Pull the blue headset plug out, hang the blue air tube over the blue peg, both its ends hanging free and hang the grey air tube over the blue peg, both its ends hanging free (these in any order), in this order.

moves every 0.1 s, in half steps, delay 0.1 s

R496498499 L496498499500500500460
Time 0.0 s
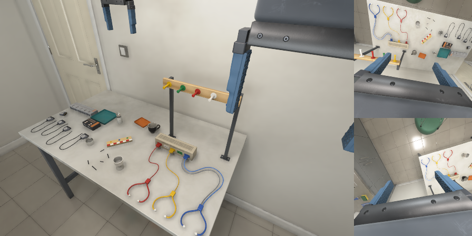C535 R529530292500600500416500554110e551523178 L446528430500600500416500554110e323492401

R496496499 L499508496500500500460
L506524492500500500460
L513548486500500500460
L522570482500498500470e527520516
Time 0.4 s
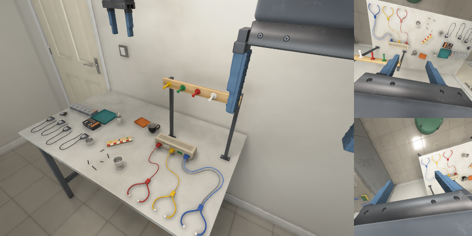C535 R529529292500600500416500554110e551523178 L448532429500600500416500554060e324493402

L528584479e531522517
L529590476e534526520
L529592474e536530522
L530594474e541532523
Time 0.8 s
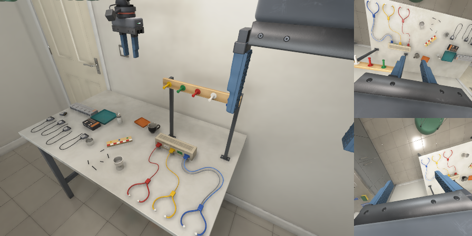C535 R530529293500600500416500554110e551523178 L455551424499600500415499553040e328497405

L530594474500498498500e544532520
L529590474e544532520
L529592474e549534521
L529592476e554534519
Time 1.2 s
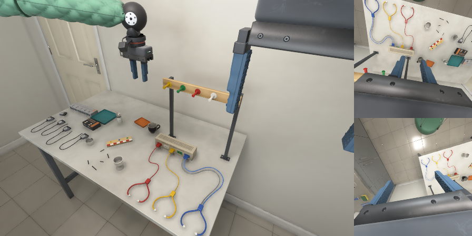C535 R529529292500600500416500554110e551523178 L462573418500600500415500552040e335503409

L529590476e554536517
L531592476500498500500e558540516
L530594474e560542516
L529592476501498498500e559542514
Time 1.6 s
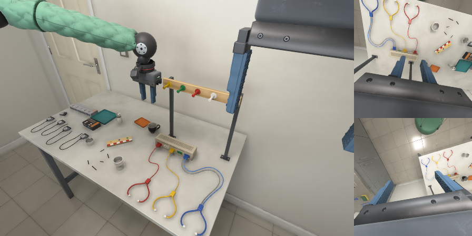C535 R530530292500600500416500554110e551523178 L470594413499600500414499551040e344509412

L529592474e561544513
L529594474e565548512
L531592476500498500500e568548509
L531590478e568554509
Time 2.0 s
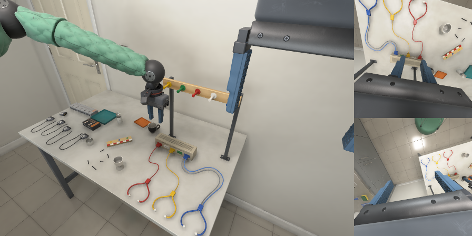C535 R529529292500600500416500554110e551523178 L477615408500600500414500551040e355517415

L531594478e568556507
L532592480e567556504
L535592483e571562503
L536590489500498498500e570564501
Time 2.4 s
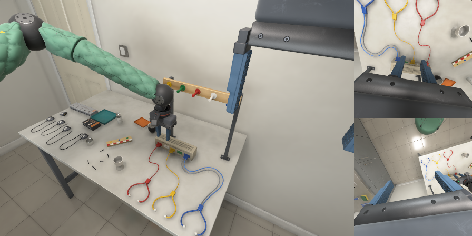C535 R530530293500600500416500554110e551523178 L485637403499600500413500550040e368527416

L539592492e572570498
L541590498e571572494
L544586503
L544576510
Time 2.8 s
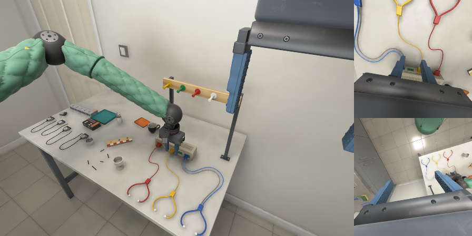C535 R530530292500600500416500554110e551522178 L495658402500600499413500549040e382539415

L534562510502498500500
L523540509
L512518505
hold
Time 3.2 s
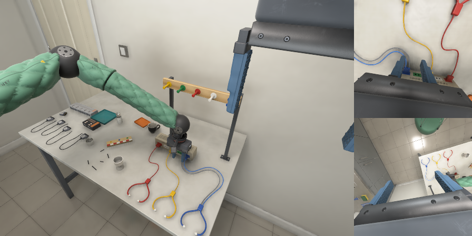C535 R530530293500600500416500554110e551522178 L502670404499600500413499549040e391551414

hold
hold
hold
L498498500
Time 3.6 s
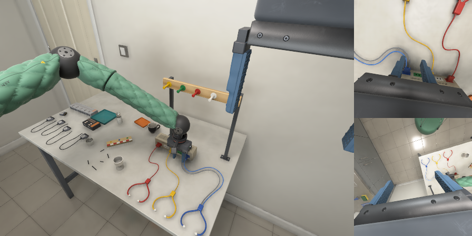C535 R529529292500600500416500554110e551522178 L502670404500600500413500549040e392552414

hold
L496496499e511506495
L496494499
hold
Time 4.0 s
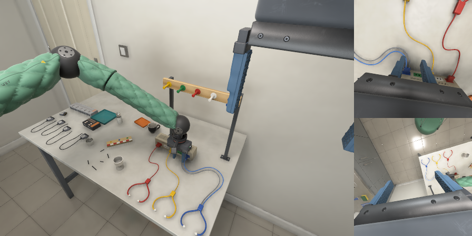C535 R530530293500600500416500554110e551522178 L502671405500600500413500548040e392551414

hold
hold
L502502508
L506510515
L512518524
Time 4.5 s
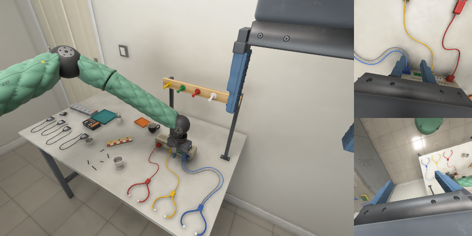C535 R529529292500600500416500554110e551522178 L502671405500600500413500548040e392552414

L517524533
L520530538
L520538536e532552488
L516540529
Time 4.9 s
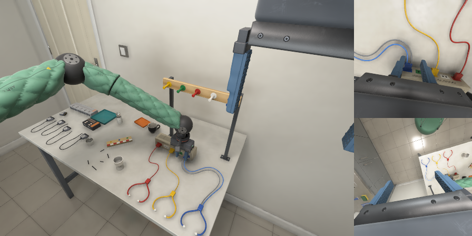C535 R530529293500600500416500554110e551522178 L506677412499600500413500548040e395559413

L509534520
L505524511
L501518506
hold
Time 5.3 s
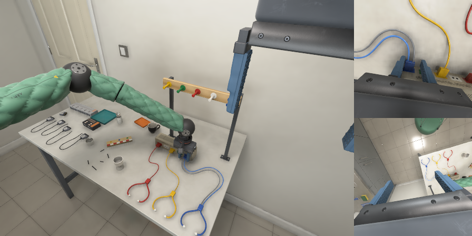C535 R530529293500600500416500554110e551522178 L509685418499600500413500548040e399566412

L498498500
hold
hold
hold
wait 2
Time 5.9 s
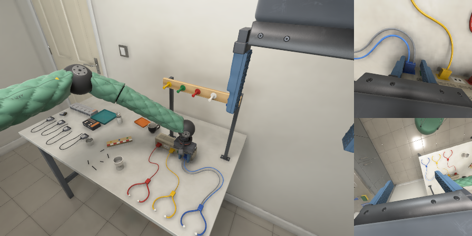C535 R530529292500600500416500554110e551522178 L510686418500600500413500549040e399567412

hold
L496494499500502498460
hold
L498496499500500500500
hold
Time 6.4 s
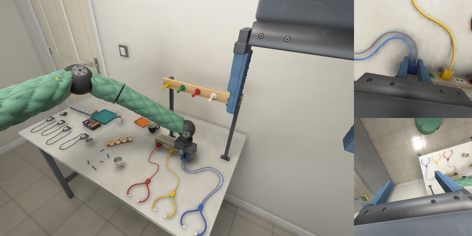C535 R530530292500600500416500554110e551522178 L511686417501600500413501550023e399568412

R494496500 L491496504
hold
R494496500 L488496501
L484496494
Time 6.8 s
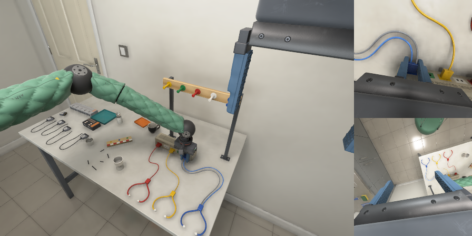C535 R530530292500600500416500554110e551522178 L511686417501600499413501550023e399568412

L477498483e509502496
L470500471e507498496
L469506469
L481514476
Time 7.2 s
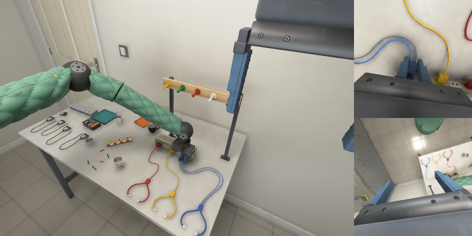C535 R529529292500600500416500554110e551522178 L507686413500600500413500549023e397565413

R499498502 L490518484
L495518489
L496512493
hold
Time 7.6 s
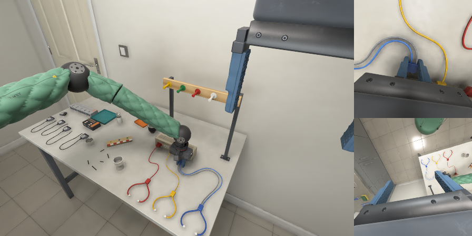C535 R529529293500600500416500554110e551522178 L505689410500600500413500549023e397566413

hold
L495502495500500500525
L495492495
L499480496500496500500
R495496497 L506464499500490500500e515494492
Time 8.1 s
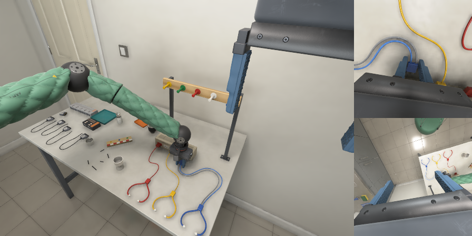C535 R530530293500600500416500554110e551522178 L505689410500600500413500549040e397565413

L514446497500482500500e520484489
L527434491500472500500e527478483
L546438486500458500500e545484472
L565448481500446500500e562496461
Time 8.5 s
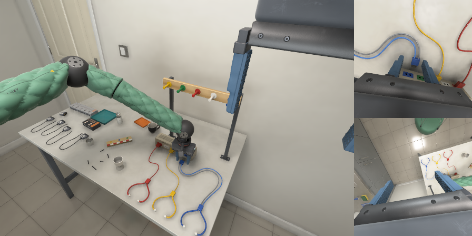C535 R529530292500600500416500554110e551523178 L510677409500600500405500532048e401557410

L576468481500442500500e573512455
L579486478500440500500e580526449
L579496478500440500500e583536444
R494496500 L579500480501442498500e578546443
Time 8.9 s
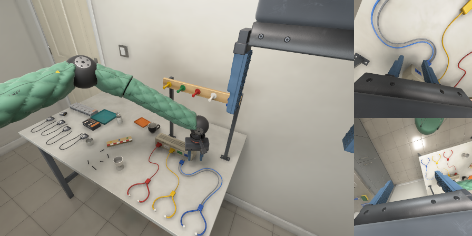C535 R530530292500600500416500554110e551522178 L525672405499600500400499493048e412557403

L579510478501440498500e571576447
L571524480502444500500e570592443
Re504506507 L558540485502454500500e562600445
L542548487501468498500e549594450
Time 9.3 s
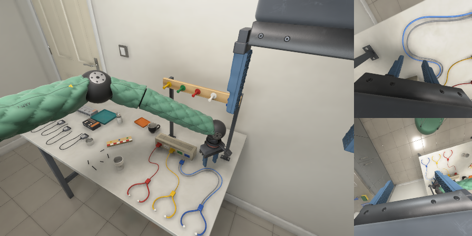C535 R529530292500600500416500554110e551523179 L545676400499600500415499447048e429573390

L523540494501480498500e537574460
L510526498501490498500e529554468
L500512498e523534476
Le519524479
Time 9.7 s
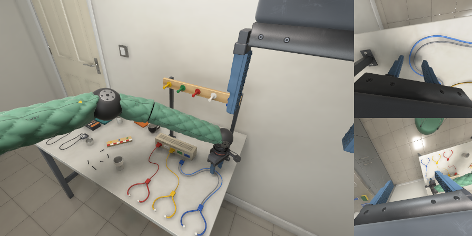C535 R530530292500600500416500554110e551522178 L550684399500600500424500436048e432580387

L498496499500500500500
hold
hold
L496498499
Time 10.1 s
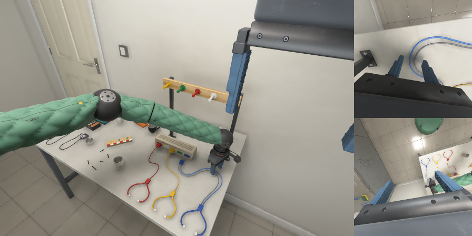C535 R529530292500600500416500554110e551522178 L550684399500600500424500435048e432580386

L496502499
L496506499
L496506499
L496506499
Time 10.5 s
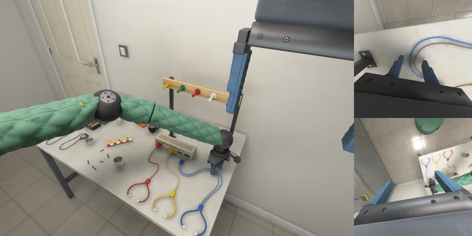C535 R529530293500600500416500554110e551522178 L550685399500600500424500436048e432581386

L498508499
L498508499
L496506499
L496504501
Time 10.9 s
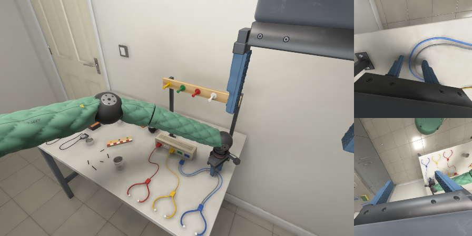C535 R529530292500600500416500554110e551522178 L550688399500600500424500436048e433583385

L496504501
L496496499
hold
hold
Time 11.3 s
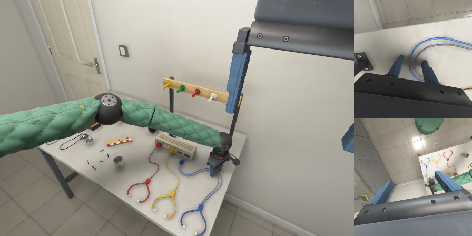C535 R529530292500600500416500554110e551522178 L550689399500600500424500436048e433584385

hold
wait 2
L498496499500500500460
L498496499500500500460
L498496500500500500460
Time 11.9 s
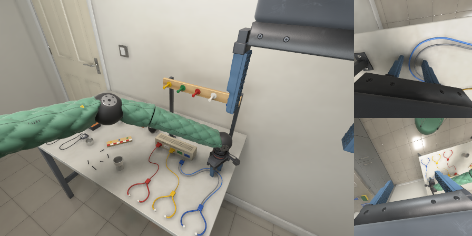C535 R529530292500600500416500554110e551522178 L550689399500600500424500436048e433584385

L496496501500500500464
L496496499
hold
hold
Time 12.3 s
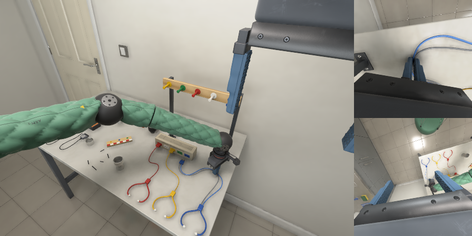C535 R529530292500600500416500554110e551522178 L550689399500600500424499436006e433584385

L495494497
L495492497
L493488496
L488482493502498500500
L483474490
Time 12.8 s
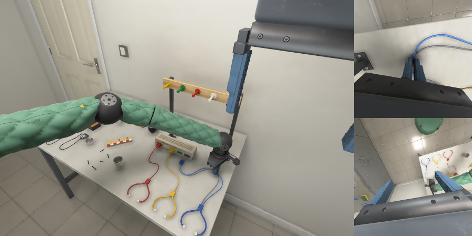C535 R530530292500600500416500554110e551522178 L550688398500600500424499436006e432583386

L480468486500496500500
L477460483500494500500
L472452478500494500500e490470511
L466444473498494500500e486460512
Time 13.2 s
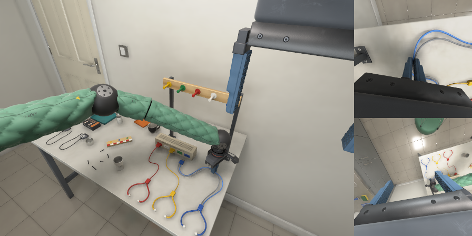C535 R529530292500600500416500554110e551522178 L546682396500600501426500433006e428576390

L464436474498492500500
L464426472500490500500
L460422471500490500500
L462414471500490500500e480444509
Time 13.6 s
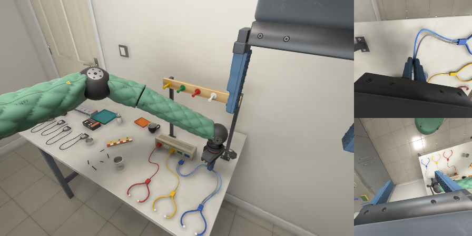C535 R529530292500600500416500554110e551522178 L539669390500600501430500429006e422562396

L464412474498488500500e483442504
L469410477498488500500e484448502
R498498499 L472406480500488500500e484450500
L478404485500488500500e487454497
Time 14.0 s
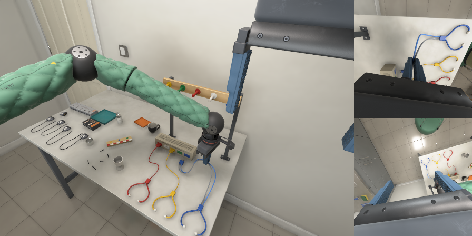C535 R529530292500600500416500554110e551522178 L532650384500600500436500423006e414545399

L483402490498488500500e490458494
L490400494498488500500e497460488
L497400497500490500500
L504402501500492500500
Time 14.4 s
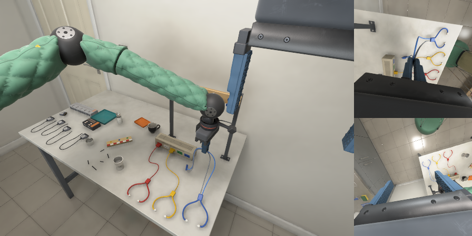C535 R530530292500600500416500554110e551522178 L528629382500600500443500418006e409532398

L510404506500492500500e512474481
L515408509500492500500e517478477
L517408508500494500500e523482476
L519416510500496500500e527490475
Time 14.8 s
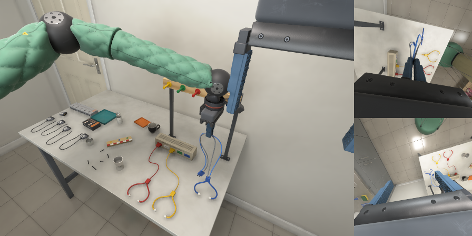C535 R530530292500600500416500554110e551522178 L532606383500600500449500414006e408521394

L521422509e531496476
L519430510500498500500e533500475
L517440510e533502475
L515454509
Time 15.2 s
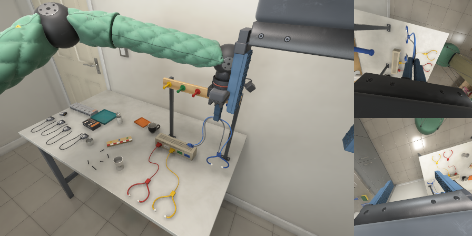C535 R530530292500600500416500554110e551522178 L536592385500600500451500413006e409517391

L514458505
L509468504
L505476505
L502484501
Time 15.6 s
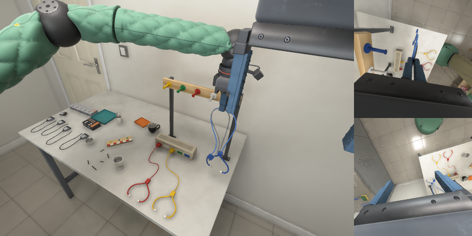C535 R530530292500600500416500554110e551522178 L540583387500600500451500413006e412516388

L500490500
hold
L496496499
hold
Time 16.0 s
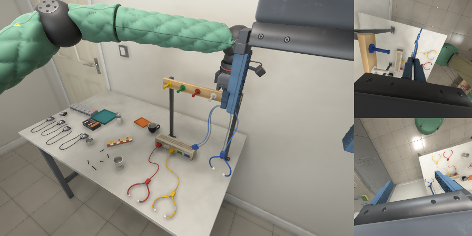C535 R530530292500600500416500554110e551522178 L541581387500600500451500413006e413516387

hold
hold
hold
hold
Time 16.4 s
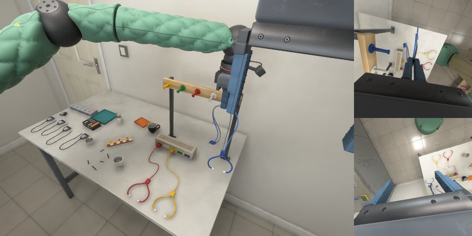C535 R530530292500600500416500554110e551522178 L541581387500600500451500413006e413516387

hold
hold
hold
hold
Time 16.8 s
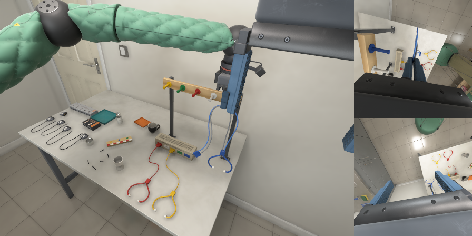C535 R530530292500600500416500554110e551522178 L541581387500600500451500413006e413516387

hold
hold
hold
hold
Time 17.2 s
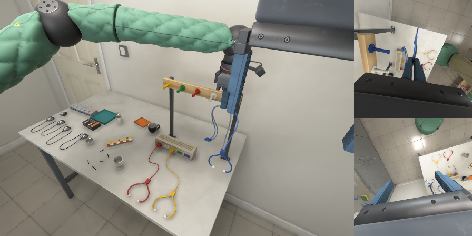C535 R530530292500600500416500554110e551522178 L541581387500600500451500413006e413516387

hold
hold
hold
hold
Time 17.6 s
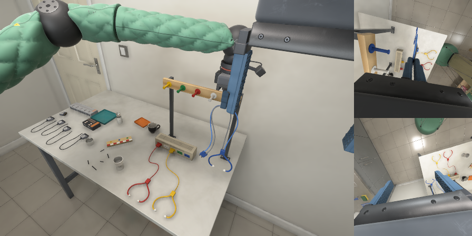C535 R530530292500600500416500554110e551522178 L541581387500600500451500413006e413516387

hold
hold
hold
hold
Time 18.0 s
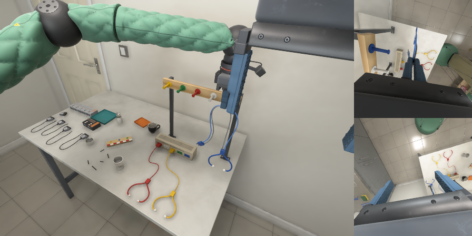C535 R530530292500600500416500554110e551522178 L541581387500600500451500413006e413516387

hold
hold
hold
hold
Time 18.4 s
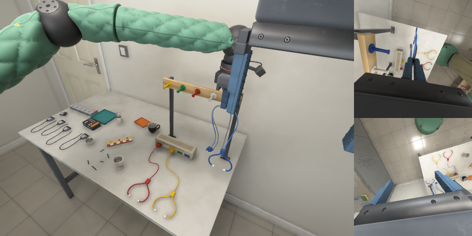C535 R530530292500600500416500554110e551522178 L541581387500600500451500413006e413516387

hold
hold
hold
hold
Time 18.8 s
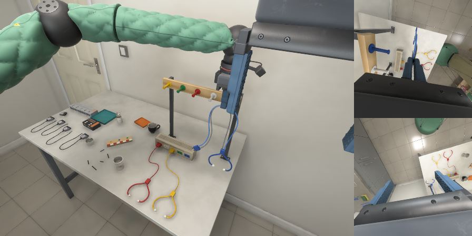C535 R530530292500600500416500554110e551522178 L541581387500600500451500413006e413516387

hold
hold
hold
hold
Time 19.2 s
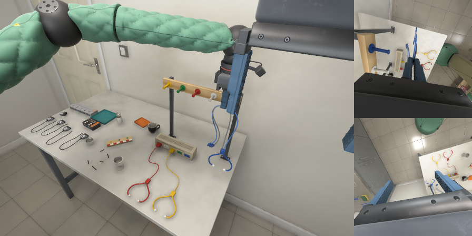C535 R530530292500600500416500554110e551522178 L541581387500600500451500413006e413516387

hold
hold
hold
hold
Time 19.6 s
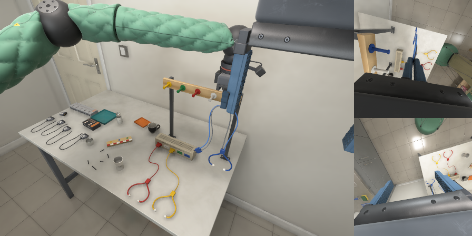C535 R530530292500600500416500554110e551522178 L541581387500600500451500413006e413516387

hold
hold
hold
L499496502
